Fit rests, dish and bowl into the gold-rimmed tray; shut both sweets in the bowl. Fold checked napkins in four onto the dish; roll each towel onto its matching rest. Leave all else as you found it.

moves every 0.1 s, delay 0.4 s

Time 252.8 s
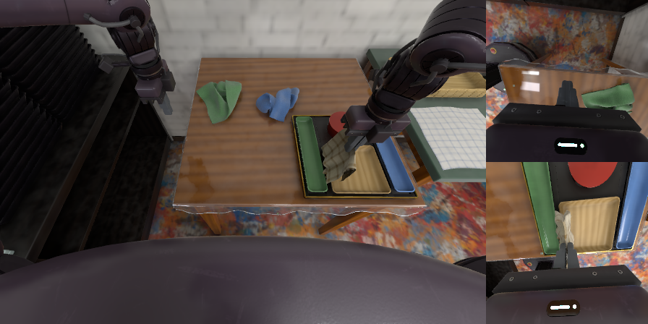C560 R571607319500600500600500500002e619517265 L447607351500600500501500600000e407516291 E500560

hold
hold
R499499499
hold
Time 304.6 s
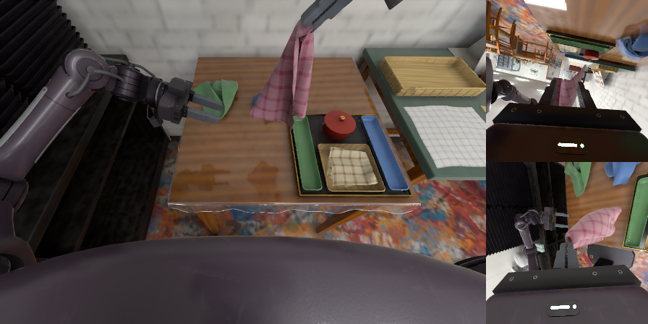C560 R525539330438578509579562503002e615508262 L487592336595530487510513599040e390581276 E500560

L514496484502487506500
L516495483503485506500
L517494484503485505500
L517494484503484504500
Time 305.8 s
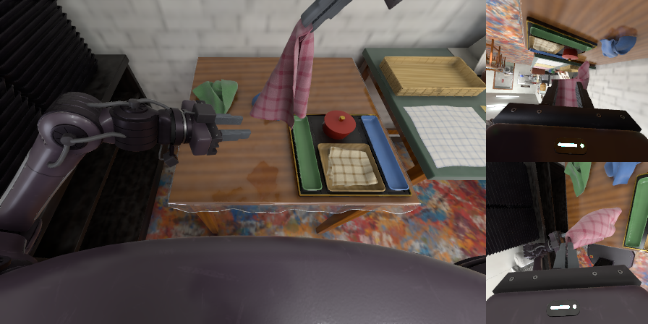C560 R525539330438578509579562503002e614508263 L504587321583541538458502591034e391595262 E500560

L522496497499487501500e561529521
L526495498500486502500e539498539
L527495499500486502500e531477554
L525494499500487501500e529464560
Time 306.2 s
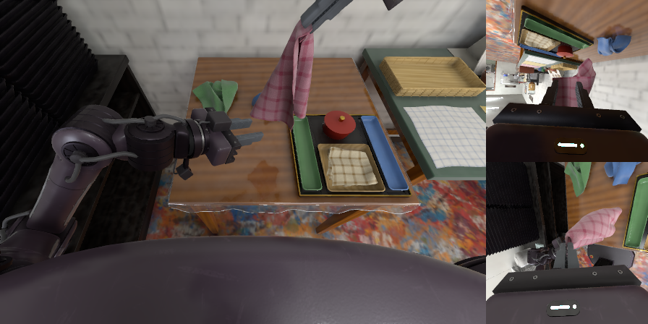C560 R525539330438578508579562503002e615508263 L509586319577541549446501584034e401604264 E500560

L517495499501491500500e514452554
L510497498500495500500e498439548
L504499499499496500500e494432541
L500499500e494454522
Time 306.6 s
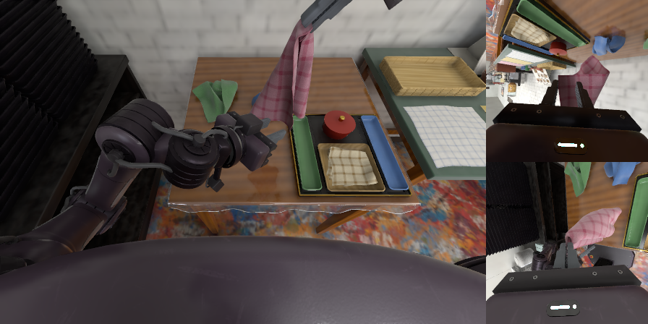C560 R525539330438578509579562503002e614508263 L521584318564543564429500571034e421607280 E500560

L499499499500499500500e497483507
hold
hold
hold
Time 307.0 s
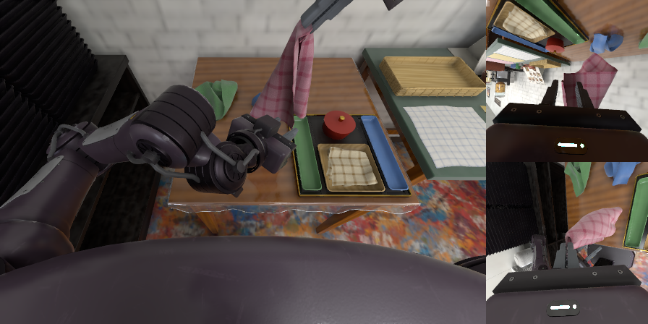C560 R525539330438578509579562503002e614508262 L525583318558542569424499565034e424582301 E500560

hold
L500498498e498495501
L500497498e498491503
hold
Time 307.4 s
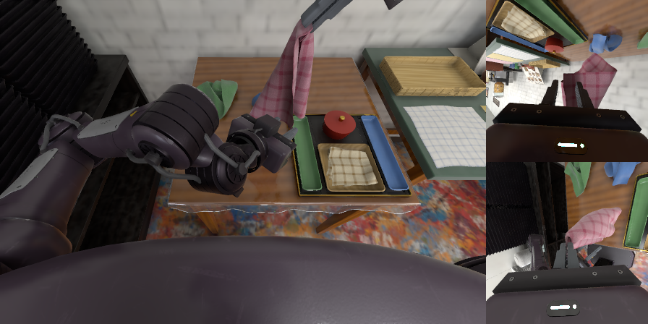C560 R525539330438578509578562503002e614508262 L525583318558542570423500564034e423577303 E500560

hold
L499499498
hold
hold
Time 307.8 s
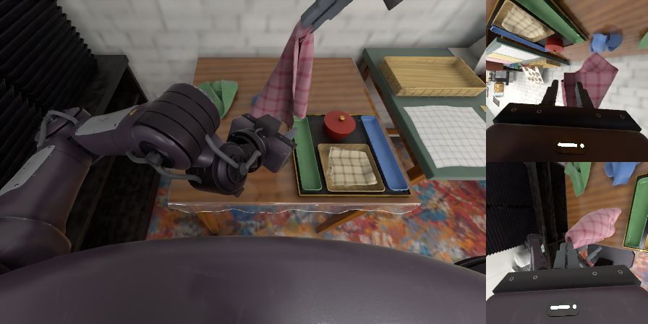C560 R525539330438578509578562503002e614508262 L525582318558542570423500564034e423575304 E500560

L502501501e495499499
L505503504e492498498
L507505507
L508506509
L507505508
L504503505
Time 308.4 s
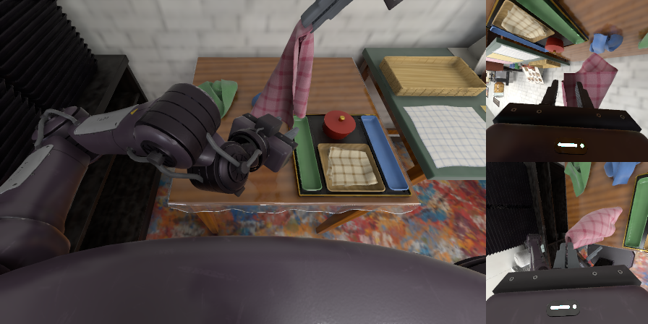C560 R525539330438578509578562503002e614508262 L526583319558542569423500564034e423575304 E500560

L502500501
hold
hold
hold
